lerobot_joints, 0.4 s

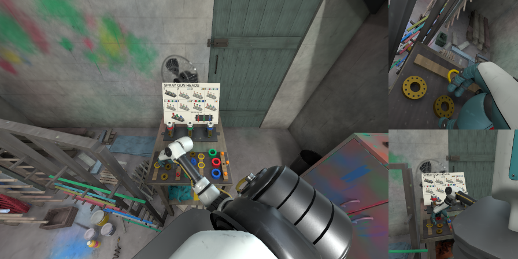R joints 7 5 99 28 -77 -38, 458 -189 839, 0 0 -100, 77 64 0, 43, tips 15 18 125, 24 76 125, 6 76 125, -10 40 66, -22 39 60. Torso joints 433. Base. Head -40 45. Camera 54 -55 1538, 54 -45 -71, -64 -77 0
{"j1.pos": 7.0, "j2.pos": 4.9, "j3.pos": 99.4, "j4.pos": 27.5, "j5.pos": -76.7, "j6.pos": -38.2, "grip.pos": 44, "thumb_x.pos": 15.1, "thumb_y.pos": 18.0, "thumb_z.pos": 124.5, "index_x.pos": 23.7, "index_y.pos": 75.5, "index_z.pos": 125.3, "middle_x.pos": 6.2, "middle_y.pos": 75.8, "middle_z.pos": 125.4, "ring_x.pos": -9.8, "ring_y.pos": 40.2, "ring_z.pos": 66.2, "little_x.pos": -21.5, "little_y.pos": 39.3, "little_z.pos": 59.8, "t1.pos": 433.0, "forward.pos": 0.0, "left.pos": 0.0, "turn_left.pos": 0.0, "pan.pos": -39.7, "tilt.pos": 45.3}

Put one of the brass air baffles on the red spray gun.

{"j1.pos": 6.9, "j2.pos": 4.8, "j3.pos": 97.8, "j4.pos": 27.7, "j5.pos": -75.2, "j6.pos": -39.0, "grip.pos": 45, "thumb_x.pos": 15.2, "thumb_y.pos": 17.7, "thumb_z.pos": 124.5, "index_x.pos": 23.2, "index_y.pos": 75.9, "index_z.pos": 125.3, "middle_x.pos": 6.2, "middle_y.pos": 75.8, "middle_z.pos": 125.3, "ring_x.pos": -10.6, "ring_y.pos": 40.2, "ring_z.pos": 66.2, "little_x.pos": -21.3, "little_y.pos": 39.3, "little_z.pos": 59.9, "t1.pos": 433.0, "forward.pos": 0.0, "left.pos": 0.0, "turn_left.pos": 0.0, "pan.pos": -39.7, "tilt.pos": 45.3}
